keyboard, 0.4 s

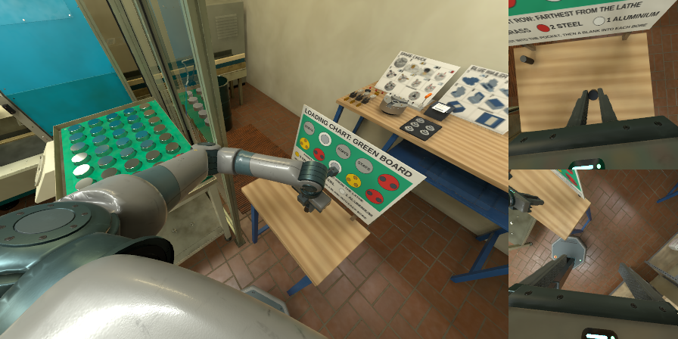R 442 279 23, 0 100 0, 91 0 -42, 128. L 215 635 341, 22 96 16, 61 0 -79, 23. Base. Head 25 50. Camera 763, 0 77 64, 100 0 0

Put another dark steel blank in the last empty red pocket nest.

L> a97 f1 w15 q1 x23
